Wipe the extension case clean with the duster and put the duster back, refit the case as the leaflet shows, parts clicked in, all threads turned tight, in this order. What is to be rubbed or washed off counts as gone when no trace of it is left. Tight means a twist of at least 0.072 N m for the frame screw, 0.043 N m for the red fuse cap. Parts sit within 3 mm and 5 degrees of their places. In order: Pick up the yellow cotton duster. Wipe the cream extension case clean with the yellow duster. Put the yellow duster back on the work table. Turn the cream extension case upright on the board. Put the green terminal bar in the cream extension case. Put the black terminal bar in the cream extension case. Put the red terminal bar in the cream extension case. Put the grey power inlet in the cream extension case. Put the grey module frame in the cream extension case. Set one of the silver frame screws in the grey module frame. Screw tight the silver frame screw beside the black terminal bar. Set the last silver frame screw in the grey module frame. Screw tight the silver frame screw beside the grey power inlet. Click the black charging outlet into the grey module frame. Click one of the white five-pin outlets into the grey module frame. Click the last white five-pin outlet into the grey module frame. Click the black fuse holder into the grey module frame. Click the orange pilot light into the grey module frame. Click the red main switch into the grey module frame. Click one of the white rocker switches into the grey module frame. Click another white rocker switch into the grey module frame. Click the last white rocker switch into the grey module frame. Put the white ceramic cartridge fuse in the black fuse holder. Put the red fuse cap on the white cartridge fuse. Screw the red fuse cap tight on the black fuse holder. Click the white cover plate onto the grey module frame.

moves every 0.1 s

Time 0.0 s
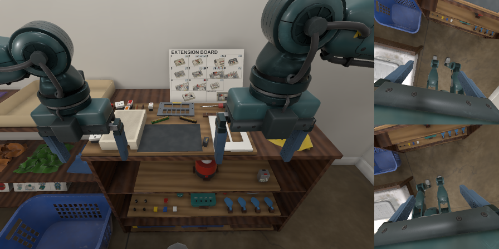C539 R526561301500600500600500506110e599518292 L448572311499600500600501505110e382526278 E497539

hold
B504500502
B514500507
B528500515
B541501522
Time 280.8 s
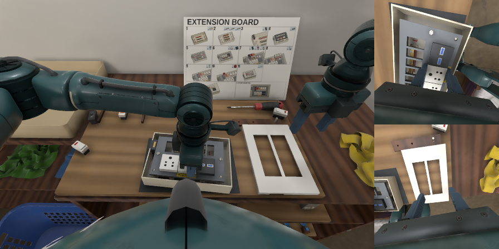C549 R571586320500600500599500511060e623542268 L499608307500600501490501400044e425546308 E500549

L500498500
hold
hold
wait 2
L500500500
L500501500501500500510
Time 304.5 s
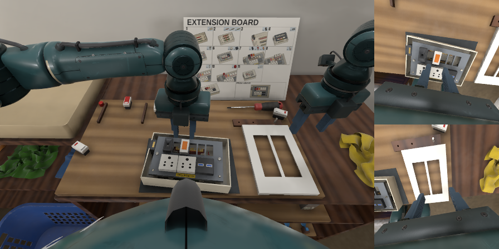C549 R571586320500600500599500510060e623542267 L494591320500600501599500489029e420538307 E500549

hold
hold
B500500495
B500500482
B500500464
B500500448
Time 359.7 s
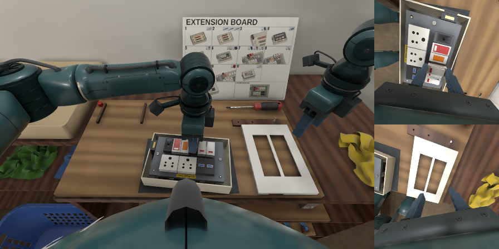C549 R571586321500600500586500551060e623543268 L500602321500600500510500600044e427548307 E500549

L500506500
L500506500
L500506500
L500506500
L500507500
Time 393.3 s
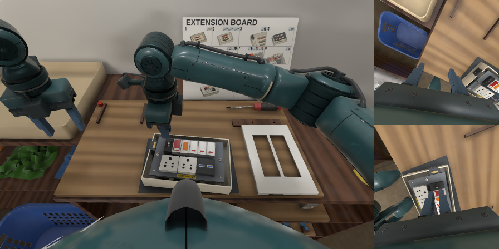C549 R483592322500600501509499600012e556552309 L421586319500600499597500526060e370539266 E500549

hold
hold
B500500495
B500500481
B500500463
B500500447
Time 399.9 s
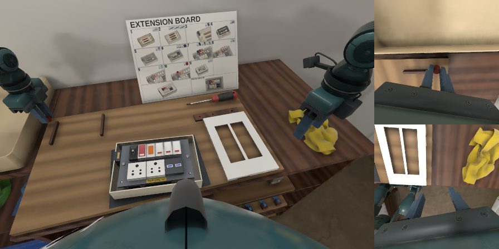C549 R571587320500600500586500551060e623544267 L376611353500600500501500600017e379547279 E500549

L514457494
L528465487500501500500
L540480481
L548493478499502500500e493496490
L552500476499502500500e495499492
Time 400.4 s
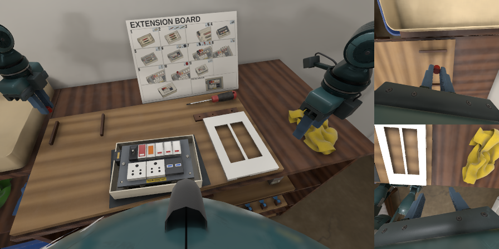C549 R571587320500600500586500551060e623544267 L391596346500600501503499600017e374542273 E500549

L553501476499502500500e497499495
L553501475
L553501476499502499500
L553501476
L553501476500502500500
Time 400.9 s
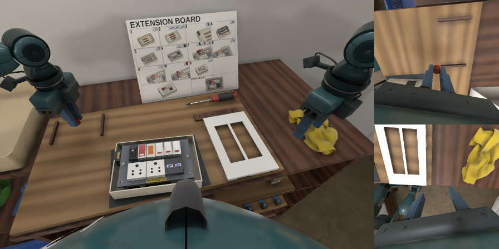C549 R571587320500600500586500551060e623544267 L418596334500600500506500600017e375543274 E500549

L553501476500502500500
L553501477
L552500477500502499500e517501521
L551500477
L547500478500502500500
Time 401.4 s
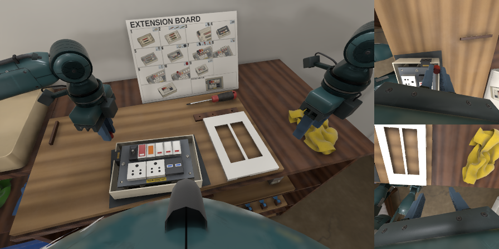C549 R571587320500600500586500551060e623544267 L446596322500600501509499600017e382544283 E500549

L541502481
L528506487499501500500
L515510493
L506508498
hold
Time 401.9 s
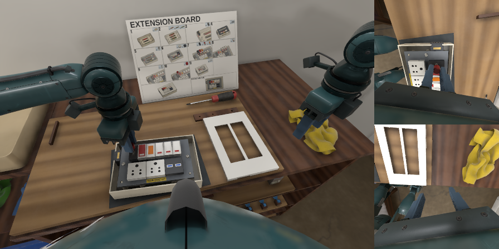C549 R571587320500600500586500551060e623544267 L459600316500600500511500599017e389547290 E500549

L500501500
hold
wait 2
L500501500
L500503500501501500500
L499505499501502500500
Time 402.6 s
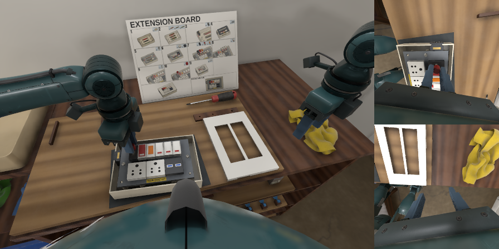C549 R571587320500600500586500551060e623544267 L459601316500600501512499599017e389548290 E500549

L499506499
L500506500
L500506501
L500506500
L500505500
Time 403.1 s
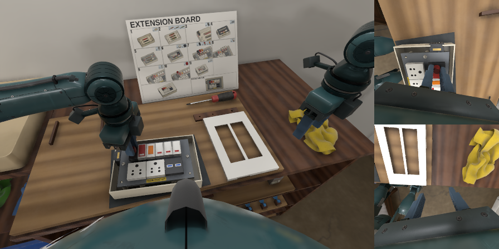C549 R571587320500600500586500551060e623544267 L459603316500600501512499599017e389549289 E500549

L500504500
L500500500
hold
hold
hold
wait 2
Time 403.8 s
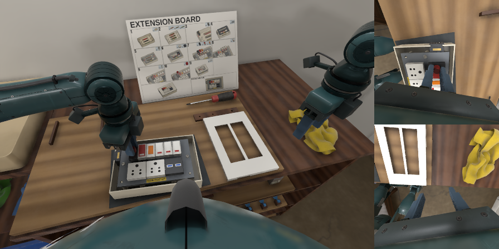C549 R571587320500600500586500551060e623544267 L459603316500600501512499599017e389549289 E500549

L500500500500514500500
L500500500500529500500
L500500499500544500500
L500500499501553500500
L500500499500558500500e498494500
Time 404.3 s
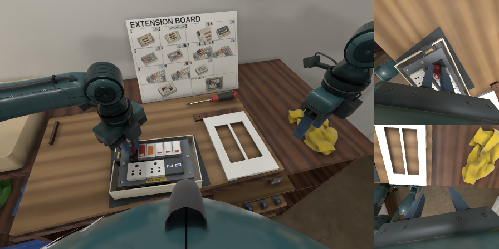C549 R571587320500600500586500551060e623544267 L459603316500600501564499577017e389549289 E500549

L499500499500559500500
L499500500500559501500
L499500500500559501500e499494501
L499501500500559501500
L499501500500559500500
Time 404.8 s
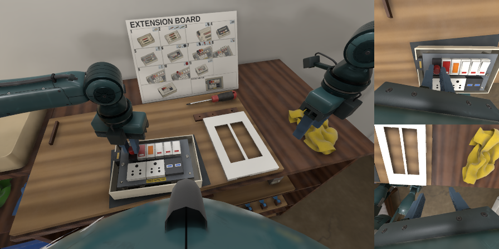C549 R571587320500600500586500551060e623544267 L459603316500600501598500482017e388546290 E500549

L499501500500559500500
L499501500500559500500e501495501
L499501500500559501500
L499501501501559501500
L499501501500559501500
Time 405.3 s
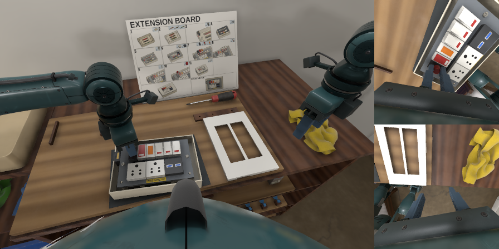C549 R571587320500600500586500551060e623544267 L458603316500600501532501405017e388544290 E500549

L499501501500559500500e501495501
L499501501500559500500
L499501501501559500500
L500501501501559501500
L500501501501559501500e500495501
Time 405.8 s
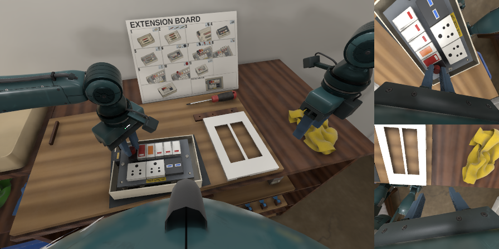C549 R571587320500600500586500551060e623544267 L459604316500600501434501425017e388542290 E500549

L500501501500559500500
L500501501500559500500
L500501501500559500500
L500501501501559500500e501494501
L500501501500559500500
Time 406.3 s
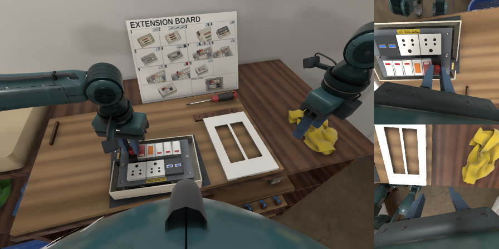C549 R571587320500600500586500551060e623544267 L459604316500600501402500521017e389540290 E500549

L500501501500558501500
L500501501500550500500
L500501501501536500500
L500501501501508500500
L500500501500481500510
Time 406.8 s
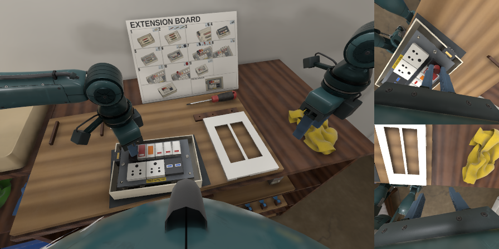C549 R571587320500600500586500551060e623544267 L459604316500600501439499579017e389540291 E500549

L500500501500460500507e500501500
L500500500500449500500
L501500500500445500500
L500500500500445500500e500502500
L500500500500445500500
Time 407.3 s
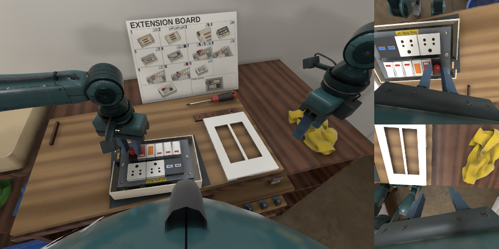C549 R571587320500600500586500551060e623544267 L459604316500600501400500506024e389541290 E500549

L500499499500445500500
L500500499500445500500
L500500500500445500500e500501500
L500500501500445500500
L500500501500445500500
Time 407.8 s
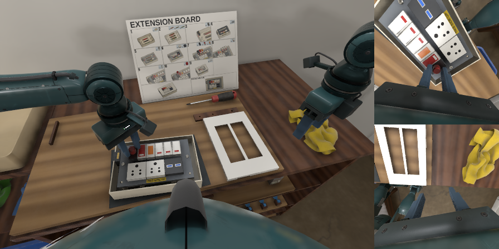C549 R571587320500600500586500551060e623544267 L459604316500600501440501420024e389542290 E500549

L500500500500445500500
L500500500500445500500
L500500500500445500500e500501500
L500500500500445500500
L500500500500445500500
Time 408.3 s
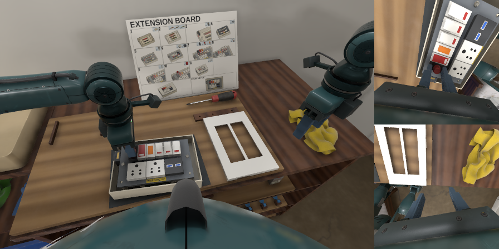C549 R571587320500600500586500551060e623544267 L459603316500600501534501406024e389543290 E500549

L500500500500445500500
L500500500500445500500
L500500500500446499500e500502499
L500500500500453499500
L500500500500463500500
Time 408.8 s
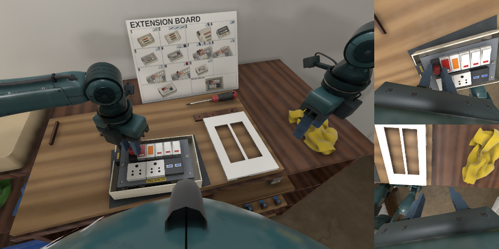C549 R571587320500600500586500551060e623544267 L459604316500600501596500473024e388546289 E500549

L500501500500478500500
hold
L500500500
hold
L500500500500503500476
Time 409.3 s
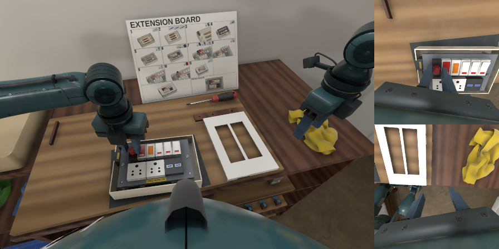C549 R571587320500600500586500551060e623544267 L459604316500600501600500492024e388546289 E500549

L500499500500514500500
L500499500500528501500
L500499500500542501500
L500499500500550500500e500494501
L500499500500554500500
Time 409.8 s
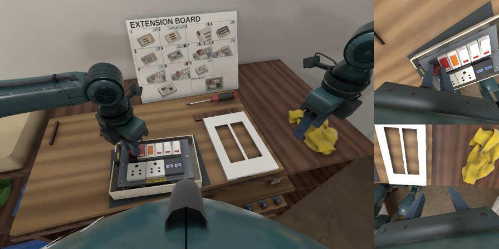C549 R571587320500600500586500551060e623544267 L459604316500600501581501441017e389545290 E500549

L499499500500555500500
L500499500500555501500
L500499500500555501500e501493502
L500499500500555500500
L500499500500555500500
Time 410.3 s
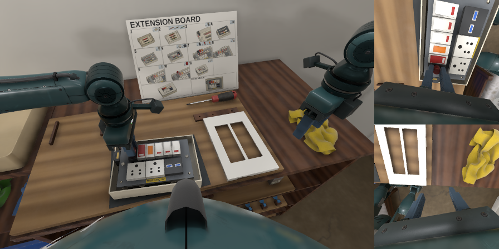C549 R571587320500600500586500551060e623544267 L459604316500600501495501400017e389543290 E500549

L500499500500555500500
L500499500500555500500
L500499500500555500500e501496501
L500499500501555500500
L500499500501555500500
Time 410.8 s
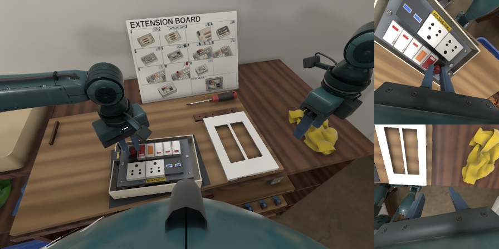C549 R571587320500600500586500551060e623544267 L459604316500600501414500449017e389542290 E500549

L500499500500555500500e501495501
L500499500500555500500
L500499500500556500500
L500499499500556500500
L500499499500554500500e500496500
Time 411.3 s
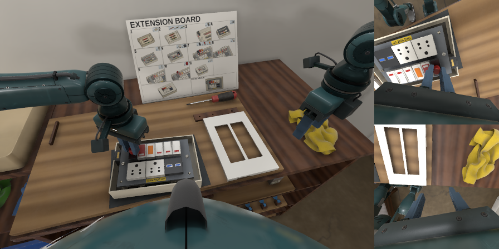C549 R571587320500600500586500551060e623544267 L458604316499600501410499544017e389540290 E500549

L501499500500547500500
L501499500500535500500
L500499500500508500500
L500499500500480500510
L500499500500459500507e499499500
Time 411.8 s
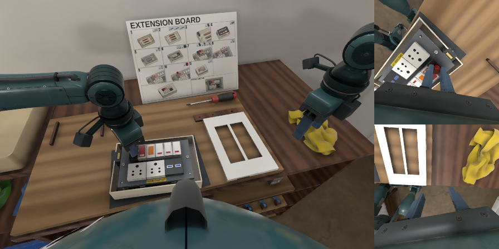C549 R571587320500600500586500551060e623544267 L459604316499600501431499572019e389540291 E500549

L500500500500450499500
L500500500500446500500
L500500500500445500500
L500501500500445500500
L500501500500445500500e498501499
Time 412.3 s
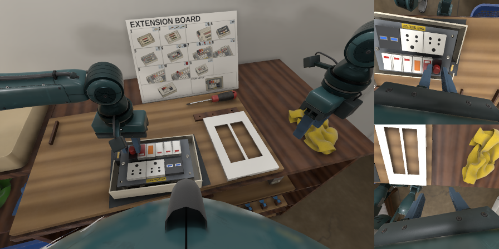C549 R571586320500600500586500551060e623544267 L459604316500600501401500487024e389541290 E500549

L500500500500445500500
L500500500500445500500
L500500500500445500500
L500500500500444500500
L500500500500445500500e500501500
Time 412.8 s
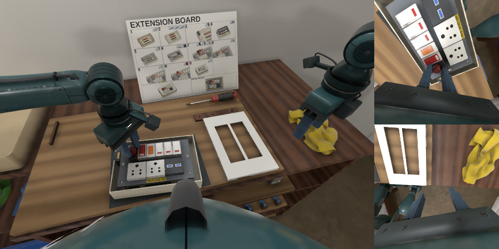C549 R571587320500600500586500551060e623544267 L459604316500600501457501410024e389543290 E500549

L500500500500445500500
L500500500500445500500
L500500500500445500500
L500500500500445500500
L500500500500445500500e499503499
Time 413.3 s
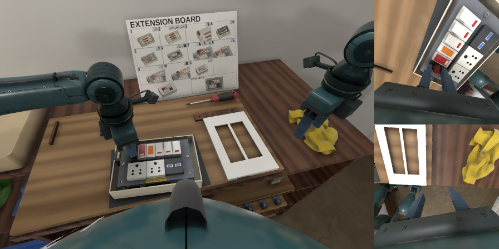C549 R571587320500600500586500551060e623544267 L459604316500600501551501414024e389545290 E500549

L500500499500445500500
L500500500500446500500
L500500500500453500500
L500500500500465500476e500500500
L500500500500492500500
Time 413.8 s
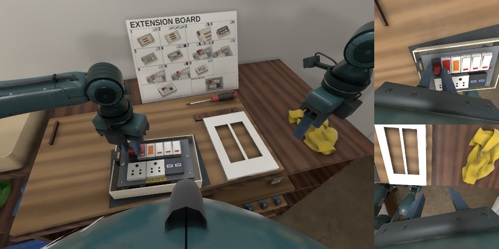C549 R571587320500600500586500551060e623544267 L459604316500600501599500483020e389546290 E500549

L500500500500519500500
L500500500500539500500
L500500500500547500500
L500500500500550500500
L500500500500551500500e500494501
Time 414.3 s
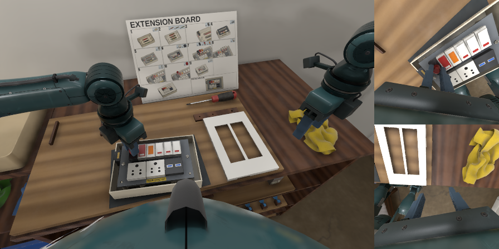C549 R571587320500600500586500551060e623544267 L459604316500600501570501429017e389545290 E500549

L500500500500551500500
L500500500500551500500
L500500500500551500500
L500500499499550500500
L500500499499544500500e501496501
